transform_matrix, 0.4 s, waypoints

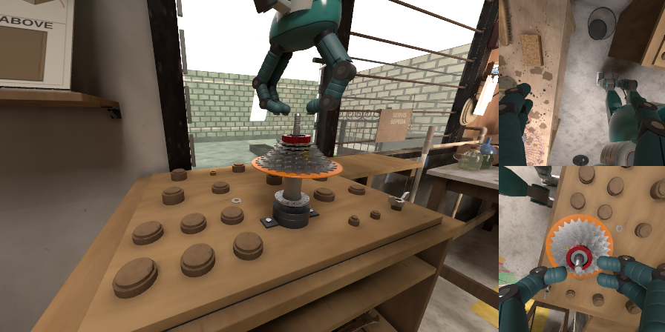R 370 -233 182, 0 1 -100, 97 25 0, 34, tips 0 -26 129, 12 25 130, -12 25 131. L 301 367 361, 0 0 -100, 0 -100 0, 126, tips 0 75 145, 12 -74 147, -12 -74 147. Base. Head -30 16. Camera 179 -47 179, 83 -48 -27, -50 -87 0
right matrix: -0.249 0.968 -0.002 0.370 0.968 0.249 0.009 -0.233 0.009 0.000 -1.000 0.182; gripper: 0.034; thumb: 0.000 -0.026 0.129; index: 0.012 0.025 0.130; middle: -0.012 0.025 0.131
left matrix: 1.000 0.000 0.001 0.301 0.000 -1.000 0.000 0.367 0.001 0.000 -1.000 0.361; gripper: 0.126; thumb: 0.000 0.075 0.145; index: 0.012 -0.074 0.147; middle: -0.012 -0.074 0.147
base: 0.000 0.000 0.000
head: -0.522 0.277

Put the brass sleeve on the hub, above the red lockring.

right matrix: -0.263 0.965 -0.004 0.445 0.965 0.263 0.007 -0.223 0.008 -0.002 -1.000 0.189; gripper: 0.025; thumb: 0.000 -0.022 0.129; index: 0.012 0.020 0.130; middle: -0.012 0.020 0.131
left matrix: 1.000 -0.001 0.000 0.301 -0.001 -1.000 0.001 0.367 0.000 -0.001 -1.000 0.361
